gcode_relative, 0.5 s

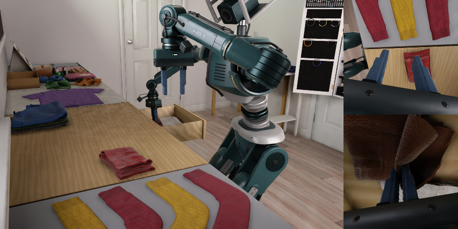R 313 -558 741, -7 12 -99, 43 -89 -14, 8. L 360 327 1125, -1 2 -100, 100 0 -1, 41. Base. Camera 519 1219 1337, -16 -94 -30, -99 17 1

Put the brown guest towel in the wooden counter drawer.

T1 G91 G1 X-0.3 Y1.8 Z-2.7 A0.0 B0.0 C0.3 S4.5
